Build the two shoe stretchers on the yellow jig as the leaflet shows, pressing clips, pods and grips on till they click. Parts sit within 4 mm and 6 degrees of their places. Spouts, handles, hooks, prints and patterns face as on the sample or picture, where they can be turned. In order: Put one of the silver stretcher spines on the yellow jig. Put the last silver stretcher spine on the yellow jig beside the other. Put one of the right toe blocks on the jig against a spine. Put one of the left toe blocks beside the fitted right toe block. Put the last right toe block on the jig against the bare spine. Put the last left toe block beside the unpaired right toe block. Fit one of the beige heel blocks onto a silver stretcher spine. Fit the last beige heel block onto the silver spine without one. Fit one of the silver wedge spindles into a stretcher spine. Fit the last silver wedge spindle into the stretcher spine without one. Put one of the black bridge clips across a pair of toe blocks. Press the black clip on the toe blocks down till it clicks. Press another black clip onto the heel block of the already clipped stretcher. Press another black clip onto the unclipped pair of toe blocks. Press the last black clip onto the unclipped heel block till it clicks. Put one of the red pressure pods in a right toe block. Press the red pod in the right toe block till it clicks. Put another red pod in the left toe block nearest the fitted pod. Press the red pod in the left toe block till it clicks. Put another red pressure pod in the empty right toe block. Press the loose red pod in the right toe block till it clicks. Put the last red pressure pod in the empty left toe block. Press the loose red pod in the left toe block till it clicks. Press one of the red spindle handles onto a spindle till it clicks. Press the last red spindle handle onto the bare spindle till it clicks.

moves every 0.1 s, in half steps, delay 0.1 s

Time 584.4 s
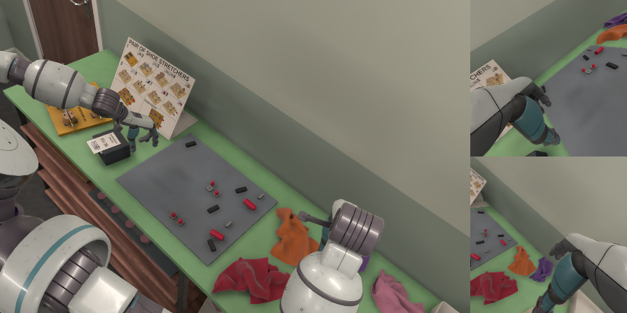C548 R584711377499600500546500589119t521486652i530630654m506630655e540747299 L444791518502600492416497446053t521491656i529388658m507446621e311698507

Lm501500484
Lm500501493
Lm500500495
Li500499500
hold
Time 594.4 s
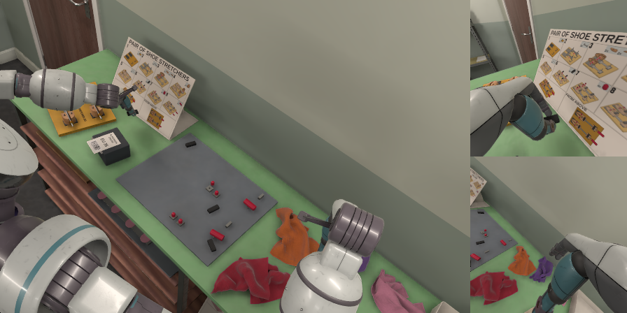C548 R584711377499600500546500589119t521486652i530630654m506630655e540747299 L423798573540590517549495413002t522458653i524426655m509445578e307723505

L402496563
L402498563500496500500
L403496564
L402498563500496500500
L402498563
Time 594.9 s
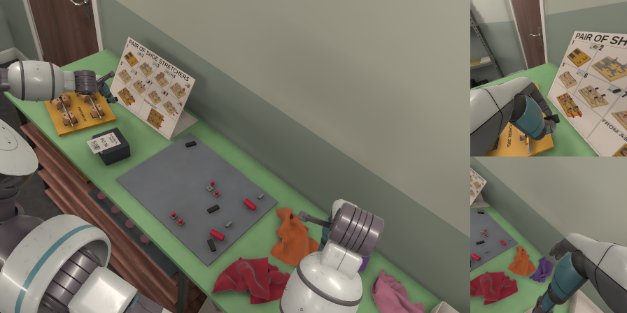C548 R584711377499600500546500589119t521486652i530630654m506630655e540747299 L396797591540590519551495414002t522458653i524426655m509445578e293720500

L402498563e462490483
L406502560502498499500e468490484
L414504555502496499500
L427508546t501491497i502510497
L443516536500498500500t500493498i501508498
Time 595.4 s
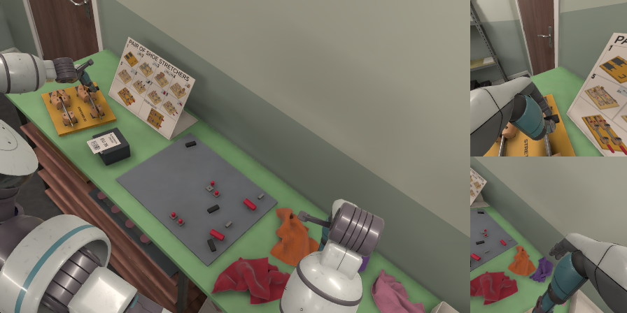C548 R584711377499600500546500589119t521486652i530630654m506630655e540747299 L374797605540590519553495415002t522458653i524426655m509445578e284719496

L464524521
L485526509
L497518502
hold
L500500500
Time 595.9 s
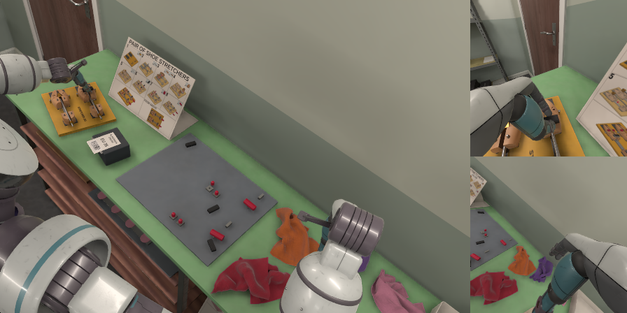C548 R584711377499600500546500589119t521486652i530630654m506630655e540747299 L366802611540590519553495416002t521458653i524426655m509445578e283721495

hold
hold
L500506500503498501500
L502510499
L501512497503498501500
L500510500
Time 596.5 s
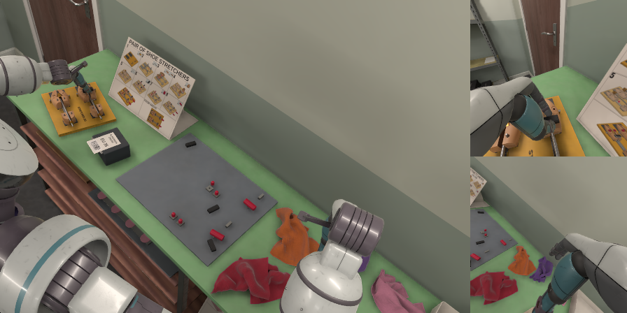C548 R584711377499600500546500589119t521486652i530630654m506630655e540747299 L366803610539590521554496416002t521458653i524426655m509445578e283722495

L500512500
L500512500
L500510500
L498508501
L500510500t502490497i502509497
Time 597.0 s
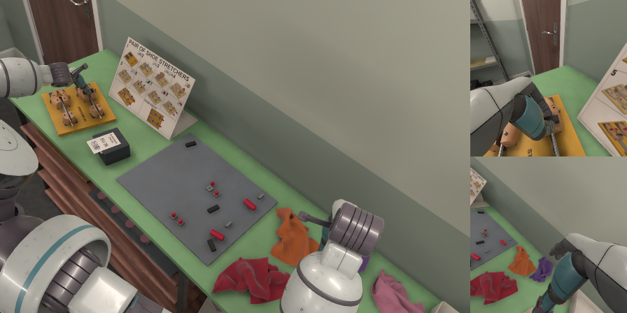C548 R584711377499600500546500589119t521486652i530630654m506630655e540747299 L366805610539589522555497416002t521458653i524427655m509445578e283723495

L500510500t502488497i502511497
L500510500t502487496i502512496
Lt502485495i502514495
Lt501484495i502516494
Lt501483494i502516494
Lt501483495
hold
L500508500t501490497i502510497
L500504500t500498500i500502500
L500500500t500501500i500499500
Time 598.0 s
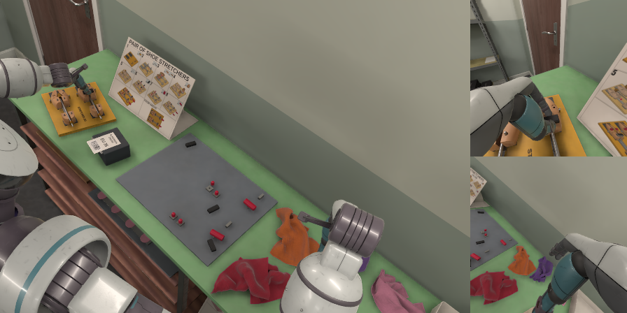C548 R584711377499600500546500589119t521486652i530630654m506630655e540747299 L366806610539589522555497416002t522458653i524427655m509445578e283723495

hold
L500498500t500501499i500499499
L500492500t500501500
L500486500t500504500i499496500
L500480500t500505500i499496500
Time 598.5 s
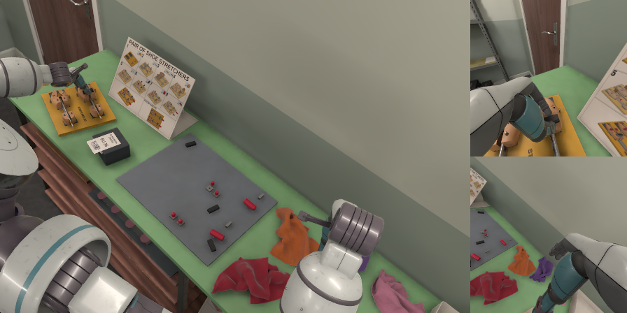C548 R584711377499600500546500589119t521486652i530630654m506630655e540747299 L366805610539589522555497416006t522461653i524425655m509445578e283723495

L500482500498500504500t500499500i500501500m500501515
L503488501493500511500t500496500i501504500
L506494503491500519500t500496500m500500512
L508498502489500525500t499497500i500504500e541482522
L508498502487500526500t499497500i500504500
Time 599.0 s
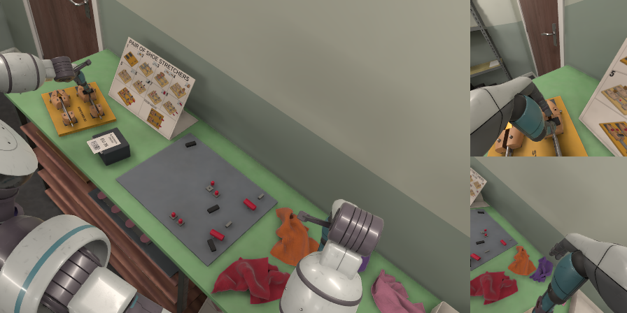C548 R584711377499600500546500589119t521486652i530630654m506630655e540747299 L366801610531593518555498416004t522460653i524426655m509446593e285721496

L506498503487500526500i500504500
L505500501486500524500t500497500i500504500
L505500501489500525500t500497500i500504500
L505498501489500525500t500497500i500505500
L508500502489500525500t500497500
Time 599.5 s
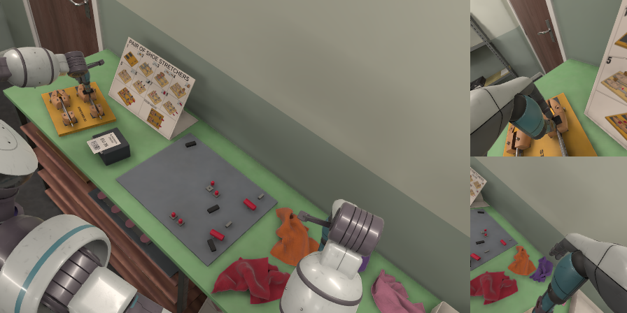C548 R584711377499600500546500589119t521486652i530630654m506630655e540747299 L367801610510599508555501416000t521456653i524431655m509446593e297717502

L505500501489498521500t500497501i500503500
L504500502494498513500t500497501i500502500
Lt500496500
L500504500i500504499
L499506498t501489496i502512496m500500498
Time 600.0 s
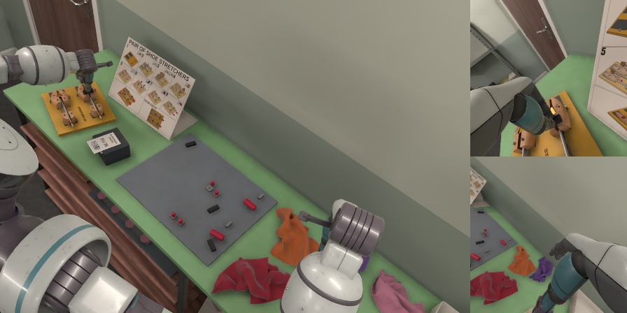C548 R584711377499600500546500589119t521486652i530630654m506630655e540747299 L367801611498600502556503417000t521452654i525434655m509446593e306717505

L500510500t502485495i503515495m500501496
L500512500t501492497i501508497
L502516499t501496499i501504499m500500496
L502520499t501495499i500503499m500500496
L500526500t501489497i501507497
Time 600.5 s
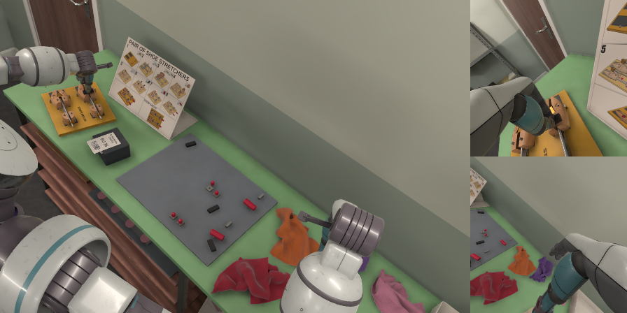C548 R584711377499600500546500589119t521486652i530630654m506630655e540747299 L367803611498600503556503417000t521452653i525437655m509446588e306717505

L500532500t502487496i502511496m500500497
L500534500t501493498i501505498m500499499
Lm500500501
L498534501m500500502
Lt501492498
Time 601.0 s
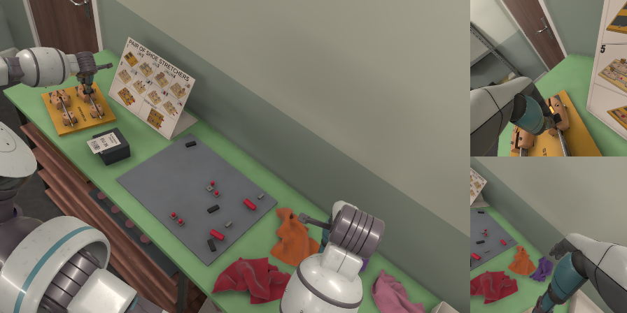C548 R584711376499600500546500589119t521486652i530630654m506630655e539747299 L367803610498600503556504417000t521451653i525437654m509446586e307718505

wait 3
Lt502493498m500500501
hold
hold
L497522499t502491498i501505499
L497512499
L498494501t503474490i504525489m500500498
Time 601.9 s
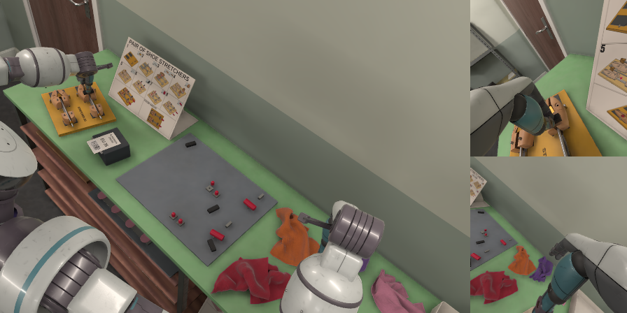C548 R584711377499600500546500589119t521486652i530630654m506630655e540747299 L367803610498600503555504417000t521451653i526436655m509446588e307718505

L498476501t502482494i502516494m500500496
L500476500t503476490i504526488
Lt502494498i500505498
L499498498t502492498i501507498m500500501
Lt504477491i504522490m500499500
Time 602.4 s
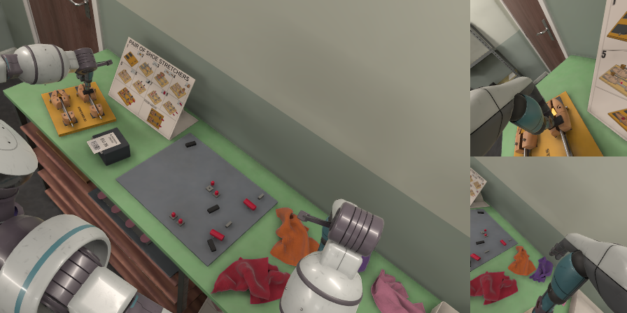C548 R584711377499600500546500589119t521486652i530630654m506630655e540747299 L367800610498600502555503417000t520450653i525436655m509446584e305716505

Lt504476491i504524490m500499498
Lt504479492i504522491m500500497
Lt505478491i504522490m500500496
L500502500t503491497i501509497m500500496
Lt502495498i501505498
